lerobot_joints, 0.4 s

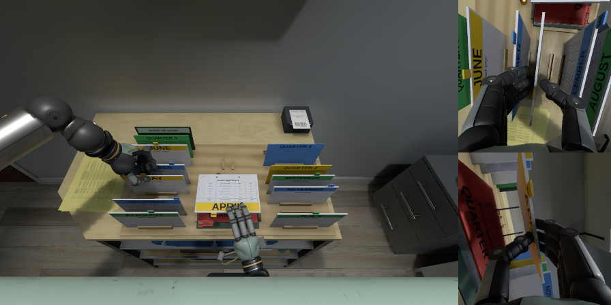R joints -14 18 -67 85 60 31 22, 369 -20 120, 94 29 17, -16 -7 98, 0, tips 0 -9 143, 23 6 146, 0 6 146, -23 6 146. L joints 45 62 -55 108 -74 -11 127, 475 273 174, 11 -29 -95, -99 -4 -10, 17, tips 0 18 145, 23 -16 147, 0 -16 146, -23 -16 147. Torso joints 897. Base. Head 0 55. Camera 125 2 793, 57 0 -82, 0 -100 0
{"right_j1.pos": -13.8, "right_j2.pos": 18.5, "right_j3.pos": -66.9, "right_j4.pos": 84.6, "right_j5.pos": 59.9, "right_j6.pos": 30.6, "right_j7.pos": 22.1, "right_grip.pos": 0, "right_thumb_x.pos": 0.0, "right_thumb_y.pos": -8.7, "right_thumb_z.pos": 143.0, "right_index_x.pos": 23.0, "right_index_y.pos": 6.2, "right_index_z.pos": 145.8, "right_middle_x.pos": 0.0, "right_middle_y.pos": 6.2, "right_middle_z.pos": 145.9, "right_ring_x.pos": -23.0, "right_ring_y.pos": 6.2, "right_ring_z.pos": 146.1, "left_j1.pos": 45.2, "left_j2.pos": 62.2, "left_j3.pos": -54.8, "left_j4.pos": 108.5, "left_j5.pos": -74.4, "left_j6.pos": -10.5, "left_j7.pos": 127.1, "left_grip.pos": 13, "left_thumb_x.pos": 0.0, "left_thumb_y.pos": 18.0, "left_thumb_z.pos": 145.1, "left_index_x.pos": 23.0, "left_index_y.pos": -16.4, "left_index_z.pos": 146.6, "left_middle_x.pos": 0.0, "left_middle_y.pos": -16.2, "left_middle_z.pos": 146.4, "left_ring_x.pos": -23.0, "left_ring_y.pos": -16.0, "left_ring_z.pos": 146.6, "t1.pos": 897.5, "forward.pos": 0.0, "left.pos": 0.0, "turn_left.pos": 0.0, "pan.pos": 0.0, "tilt.pos": 55.0}

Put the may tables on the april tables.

{"right_j1.pos": -13.5, "right_j2.pos": 15.3, "right_j3.pos": -64.9, "right_j4.pos": 77.3, "right_j5.pos": 60.8, "right_j6.pos": 36.9, "right_j7.pos": 25.9, "right_grip.pos": 0, "right_thumb_x.pos": 0.0, "right_thumb_y.pos": 17.3, "right_thumb_z.pos": 127.0, "right_index_x.pos": 23.0, "right_index_y.pos": -10.5, "right_index_z.pos": 137.2, "right_middle_x.pos": 0.0, "right_middle_y.pos": -9.2, "right_middle_z.pos": 138.5, "right_ring_x.pos": -23.0, "right_ring_y.pos": -10.1, "right_ring_z.pos": 137.9, "left_j1.pos": 45.2, "left_j2.pos": 62.2, "left_j3.pos": -54.8, "left_j4.pos": 108.5, "left_j5.pos": -74.4, "left_j6.pos": -10.5, "left_j7.pos": 127.2, "left_grip.pos": 14, "left_thumb_x.pos": 0.0, "left_thumb_y.pos": 18.4, "left_thumb_z.pos": 145.0, "left_index_x.pos": 23.0, "left_index_y.pos": -16.3, "left_index_z.pos": 146.7, "left_middle_x.pos": 0.0, "left_middle_y.pos": -16.3, "left_middle_z.pos": 146.3, "left_ring_x.pos": -23.0, "left_ring_y.pos": -16.1, "left_ring_z.pos": 146.6, "t1.pos": 897.5, "forward.pos": -0.1, "left.pos": -0.1, "turn_left.pos": 0.0, "pan.pos": 0.0, "tilt.pos": 55.0}
